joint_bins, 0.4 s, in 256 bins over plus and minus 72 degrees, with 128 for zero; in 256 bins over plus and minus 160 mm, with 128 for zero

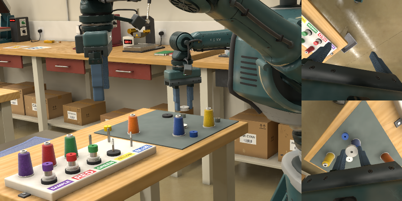R joints 99 110 -100 132 -94 91 -89, 247 -432 100, 0 0 -100, 93 37 0, 33. L joints 128 31 -111 95 -58 88 -123, 448 130 280, 0 0 -100, 0 100 0, 110. Torso joints 412. Base. Camera 339 1143 479, 1 -98 -22, -100 0 -5

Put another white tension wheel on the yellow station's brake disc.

125 91 128 121 131 122 158 0 128 128 128 128 128 128 128 255 128 128 128 128
